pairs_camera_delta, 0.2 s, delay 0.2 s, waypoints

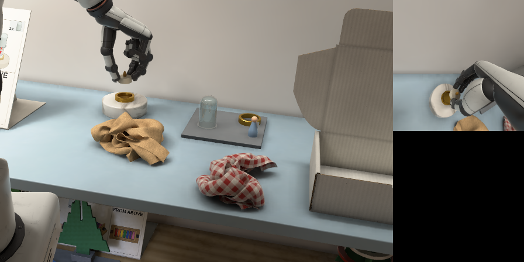R -190 -153 1328, -6 91 41, 79 -21 58, 28, tips 22 41 176, 33 91 177, 9 90 178, -15 60 80, -31 59 72. Camera 531, 6 -91 -41

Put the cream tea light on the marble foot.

position x=-4 y=+6 z=+3 rotation rx=+0.1 ry=-0.7 rz=+0.3 grip=-14 thumb thumb_x=+1 thumb_y=+10 thumb_z=-2 index index_x=-1 index_y=-4 index_z=+0 middle middle_x=+0 middle_y=-6 middle_z=-2 ring ring_x=+0 ring_y=+0 ring_z=+0 little little_x=+1 little_y=+0 little_z=+0
